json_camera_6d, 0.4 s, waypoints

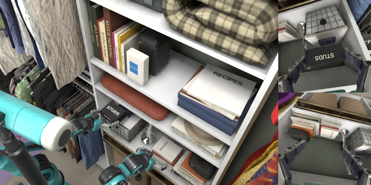R 81 321 1289, 42 11 90, -77 -48 42, 116. L -162 134 1443, 55 -13 82, -76 -48 43, 113. Camera 1450, 0 -67 -74
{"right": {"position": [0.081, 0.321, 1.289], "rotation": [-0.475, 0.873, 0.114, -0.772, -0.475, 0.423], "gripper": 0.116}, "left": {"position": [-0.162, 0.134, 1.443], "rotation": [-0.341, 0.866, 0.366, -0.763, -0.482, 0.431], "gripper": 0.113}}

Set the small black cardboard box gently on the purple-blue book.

{"right": {"position": [0.081, 0.321, 1.289], "rotation": [-0.475, 0.872, 0.115, -0.772, -0.476, 0.421], "gripper": 0.116}, "left": {"position": [-0.111, 0.094, 1.523], "rotation": [-0.345, 0.867, 0.359, -0.765, -0.481, 0.428], "gripper": 0.110}}
